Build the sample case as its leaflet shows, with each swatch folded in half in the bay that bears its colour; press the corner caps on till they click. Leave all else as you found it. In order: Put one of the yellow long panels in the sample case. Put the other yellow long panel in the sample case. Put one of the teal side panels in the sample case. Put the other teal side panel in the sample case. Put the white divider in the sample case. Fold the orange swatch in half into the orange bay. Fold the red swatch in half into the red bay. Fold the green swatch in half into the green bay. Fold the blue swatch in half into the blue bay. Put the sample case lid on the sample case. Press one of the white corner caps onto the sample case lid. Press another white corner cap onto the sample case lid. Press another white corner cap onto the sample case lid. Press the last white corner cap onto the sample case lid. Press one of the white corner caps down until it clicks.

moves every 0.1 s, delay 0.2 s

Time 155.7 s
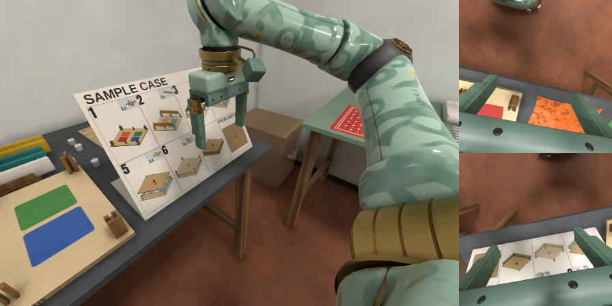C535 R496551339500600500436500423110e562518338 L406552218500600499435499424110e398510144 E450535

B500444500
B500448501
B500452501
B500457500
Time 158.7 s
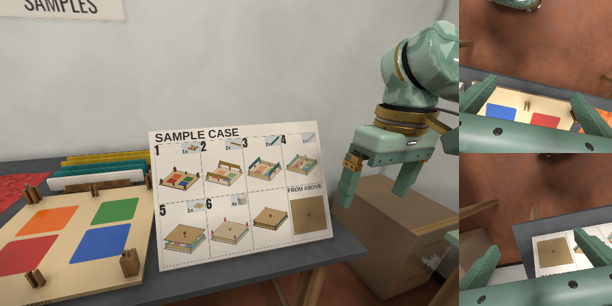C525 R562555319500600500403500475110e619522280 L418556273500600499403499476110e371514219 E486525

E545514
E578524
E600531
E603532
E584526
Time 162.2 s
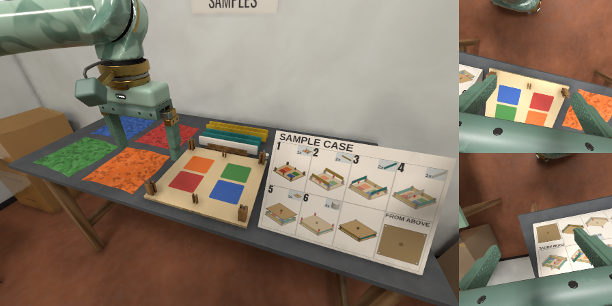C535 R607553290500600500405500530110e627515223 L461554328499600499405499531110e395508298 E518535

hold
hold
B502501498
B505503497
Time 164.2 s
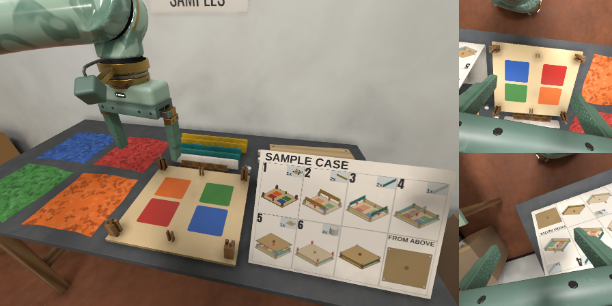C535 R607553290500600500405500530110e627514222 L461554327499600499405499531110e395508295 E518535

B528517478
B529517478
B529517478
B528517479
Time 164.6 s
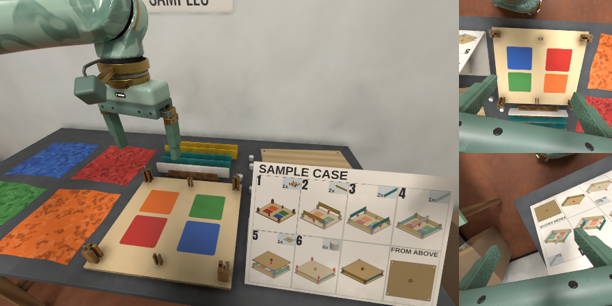C535 R607552290500600500405500530110e628514222 L461554327499600499405499531110e395508295 E518535

B528517479
B527516479
B527516480
B526515481
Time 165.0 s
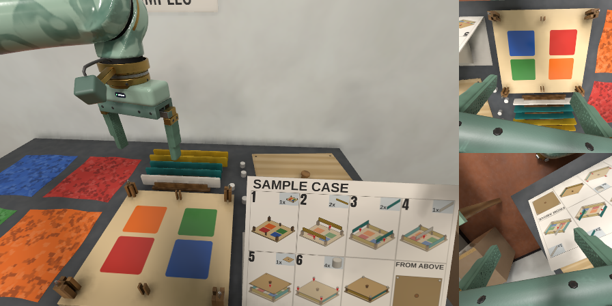C535 R607552290500600500405500530110e628514222 L461554327499600499405499531110e395508296 E518535

B524514481
B523514482
B521513484
B520512485
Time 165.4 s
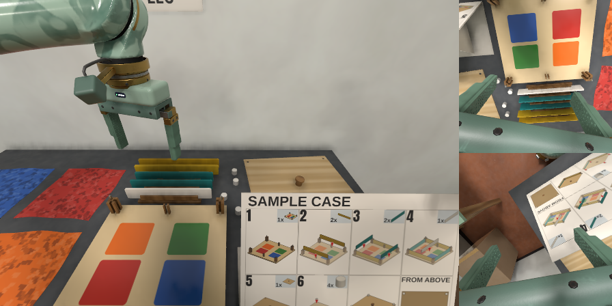C535 R607553290500600500405500530110e628514222 L461554327499600499405499531110e395508296 E518535

B518511486
L500499499 B517510487
B515509489
B513508490
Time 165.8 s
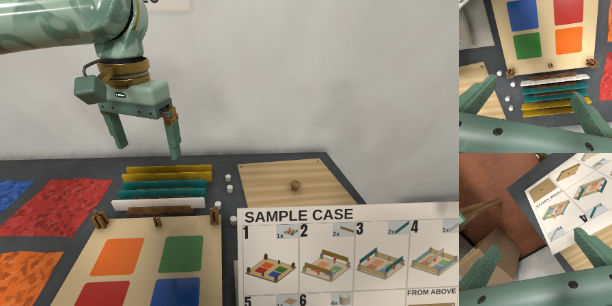C535 R607553290500600500405500530110e627514222 L461554327499600499405499531110e395508296 E518535

B510506492
B508505494
B506504495
B504503496
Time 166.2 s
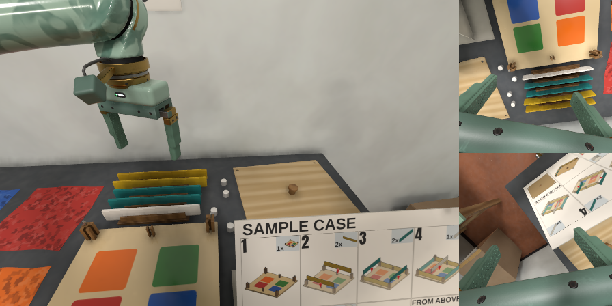C535 R607552290500600500405500530110e627514222 L461554327499600499405499531110e395508297 E518535

hold
hold
hold
E506504
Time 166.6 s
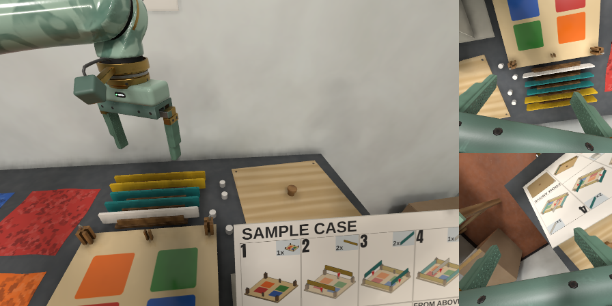C535 R607552290500600500405500530110e627514222 L461554327499600499405499531110e396508298 E518535

E527517
E559537
E591556
E610569
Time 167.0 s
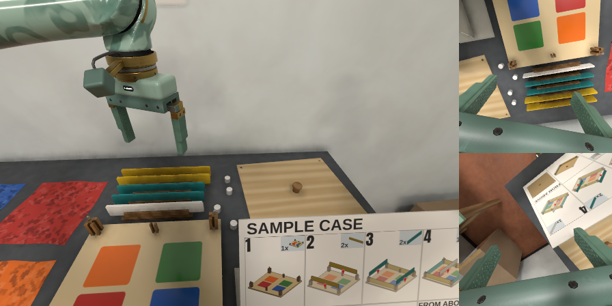C537 R610552284500600500407500536110e627514216 L466553330499600499407499537110e400507304 E521537

E611569
E592557
E559536
hold
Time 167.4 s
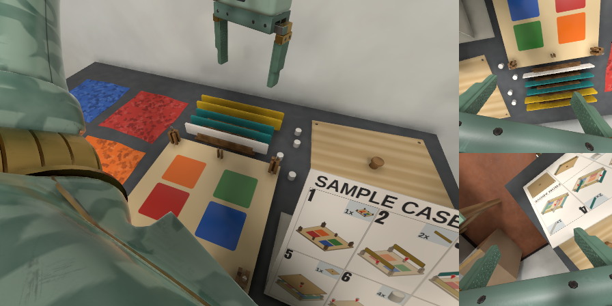C553 R624546235500600500431500572110e609508165 L513547337499600500432499573110e442502343 E546553

hold
hold
hold
hold
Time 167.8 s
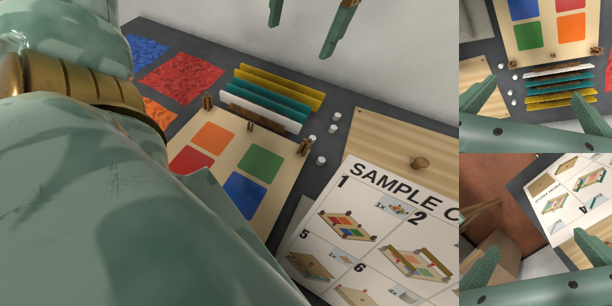C558 R623544218500600500442500582110e598506151 L529545336499600500443499582110e459500351 E555558

hold
L501503505500503500496
L503507510500507500489
L504511516500510500500
L506513521500513500491
L507515524500515499500
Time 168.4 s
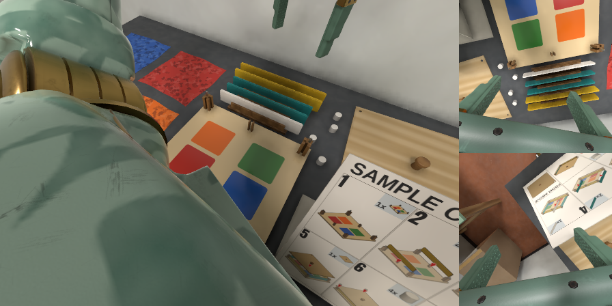C558 R623544217500600500442500582110e598506151 L530547338498600500448499585099e460501352 E555558

L507516525501516499492
L507517525501516500500
L507517525500516500491
L507516525500516499500
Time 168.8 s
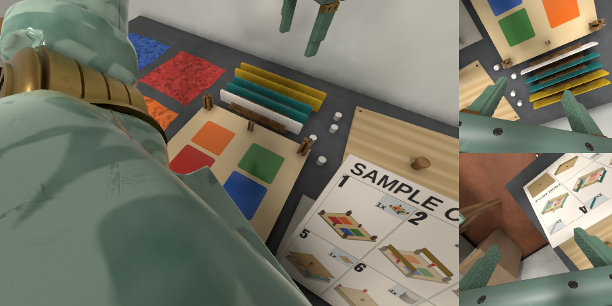C558 R623544217500600500442500582110e598506151 L533553347499600500467500594082e462508355 E555558

L507516525501517499492
L507517525501517500500
L508517525501516500492
L508516525500516499500
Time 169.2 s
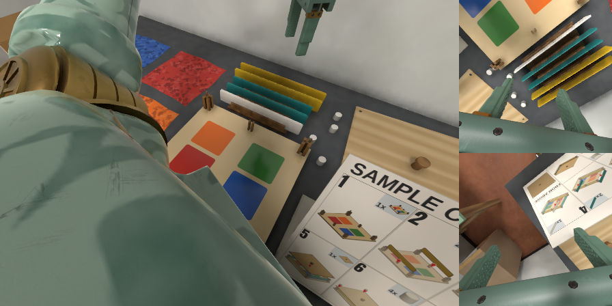C558 R623544217500600500442500582110e598506151 L536561358499600500491500600065e464514357 E555558

L507516525500516499491
L507516525501516499500
L508516524501516499492
L508516524501517500500
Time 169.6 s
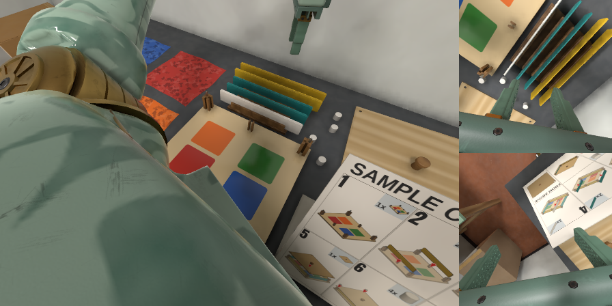C558 R623544217500600500442500582110e598506151 L540568369499600499515501599048e468520358 E555558

L507516525501517500493
L507515523501515499500
L506513519501512499497
L504509515500510500500
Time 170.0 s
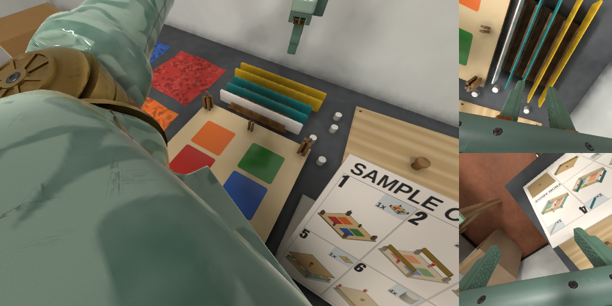C558 R623544217500600500442500582110e598506151 L543575380499600499539501592033e474526358 E555558

L503506510500507500500
L502503505501504499500
hold
hold
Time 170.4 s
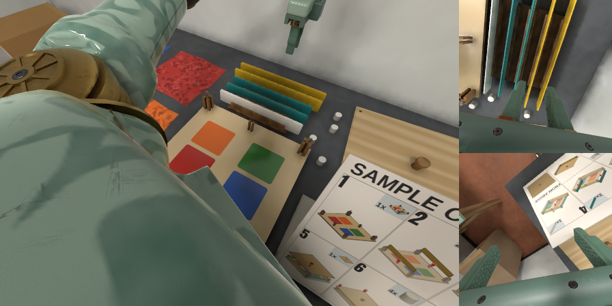C558 R623544217500600500442500582110e598506151 L545580387499600499553501585030e479529358 E555558

hold
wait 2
L500499500
L500498500
hold
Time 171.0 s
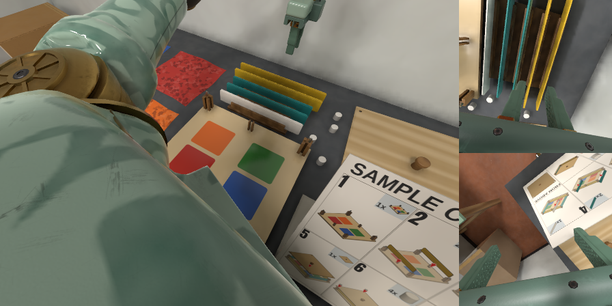C558 R623544217500600500442500582110e598506151 L545580387500600500554500584030e479529358 E555558

hold
hold
L500507499
L500515499
L501524499500500501500
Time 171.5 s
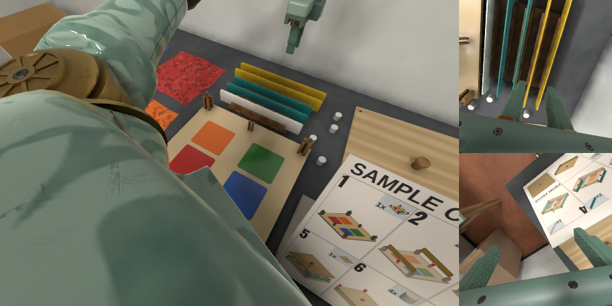C558 R623544217500600500442500582110e598506151 L546580387500600500554500584030e479529358 E555558

L501530499
L501535498500501501500
L501536498
L501536498
